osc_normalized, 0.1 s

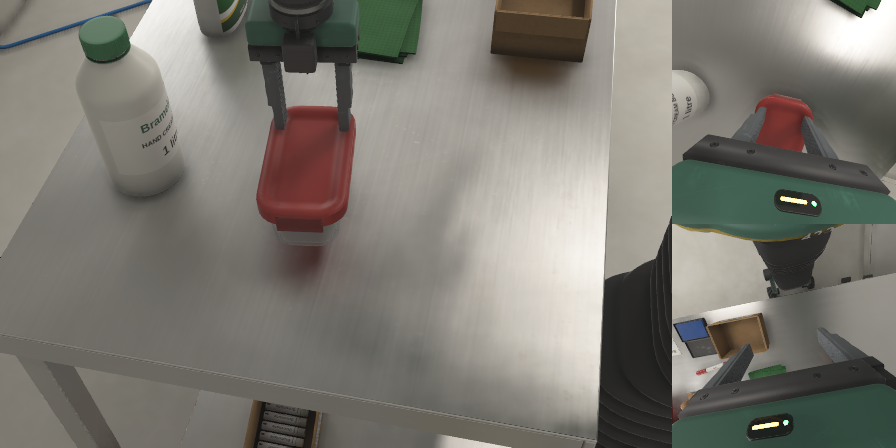R 369 -98 239, 0 0 -100, 0 100 0, 110. L 640 57 81, 0 0 -100, -100 -10 0, 61. Base. Camera 442 741 748, 16 -62 -77, -98 -19 -6

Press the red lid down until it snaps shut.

[-0.002, 0.000, 0.001, 0.000, 0.000, 0.000, -1.00, -0.003, 0.000, -0.030, 0.000, 0.000, 0.000, -0.11, 0.000, 0.000, 0.000]
